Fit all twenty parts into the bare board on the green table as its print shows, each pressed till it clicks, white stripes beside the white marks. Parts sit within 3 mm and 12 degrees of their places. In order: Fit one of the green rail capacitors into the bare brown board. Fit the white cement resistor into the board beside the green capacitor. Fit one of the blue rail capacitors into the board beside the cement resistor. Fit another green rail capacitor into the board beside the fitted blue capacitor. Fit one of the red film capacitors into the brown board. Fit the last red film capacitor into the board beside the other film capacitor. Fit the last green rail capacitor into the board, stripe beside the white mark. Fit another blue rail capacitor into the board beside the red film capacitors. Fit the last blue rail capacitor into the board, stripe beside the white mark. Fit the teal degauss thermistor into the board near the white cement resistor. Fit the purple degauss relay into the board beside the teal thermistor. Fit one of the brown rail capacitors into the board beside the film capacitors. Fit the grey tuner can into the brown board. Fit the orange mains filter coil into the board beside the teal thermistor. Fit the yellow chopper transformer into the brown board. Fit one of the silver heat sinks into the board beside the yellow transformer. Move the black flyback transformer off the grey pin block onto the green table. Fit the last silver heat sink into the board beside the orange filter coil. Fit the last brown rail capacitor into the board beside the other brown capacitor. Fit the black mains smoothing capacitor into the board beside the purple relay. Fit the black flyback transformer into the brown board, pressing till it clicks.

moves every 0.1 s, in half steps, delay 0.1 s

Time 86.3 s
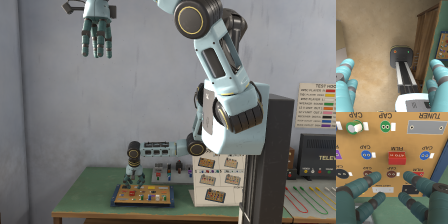C509 R460655599497595530400498495033t518476630i519525631m481520629r481480630e538591578 L452491444500600500496500600112t519566631i519434631m481434631r481566631e518468421

R560502621507502500500r500497501
R563504624507502500500
R564504625508502498500m500501500r500499500
R564506625508502498500m500501500
R563506624507502500500
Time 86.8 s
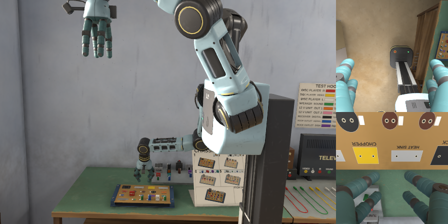C509 R472655623498594534400499497036t518474631i519527631m481526631r481474631e546587587 L452491444500600500496500600112t519566631i519434631m481434631r481566631e518468421

R563506624509502501500
R560506621
R555504610507502500500
R550504596507502500500
R542502577
